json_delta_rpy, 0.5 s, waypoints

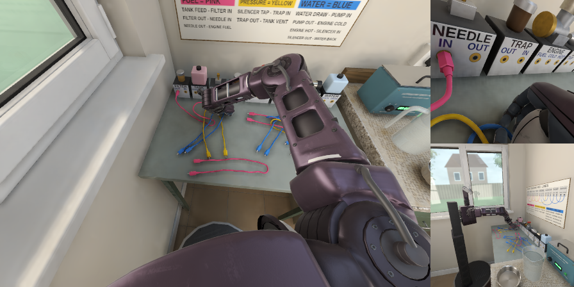R 610 -216 -4, 23 7 -97, 28 -96 0, 0, tips 14 32 89, 16 45 90, 6 37 55, -8 34 50, -18 33 46. Base. Head -18 56. Camera 118 -23 531, 53 -17 -83, -31 -95 0

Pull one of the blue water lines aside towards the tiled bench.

{"arm": {"position": {"x": 0.1, "y": -0.8, "z": 11.0}, "rotation": {"roll": -0.2, "pitch": 0.0, "yaw": 0.0}, "thumb": {"thumb_x": 4.1, "thumb_y": 19.8, "thumb_z": -12.4}, "index": {"index_x": 4.1, "index_y": -17.1, "index_z": -12.3}, "middle": {"middle_x": 0.0, "middle_y": 0.5, "middle_z": -2.5}, "ring": {"ring_x": 0.0, "ring_y": 0.5, "ring_z": -2.3}, "little": {"little_x": -0.1, "little_y": 1.0, "little_z": -2.5}}, "base": {"forward": 0.1, "left": -0.1, "turn_left": 0.0}}
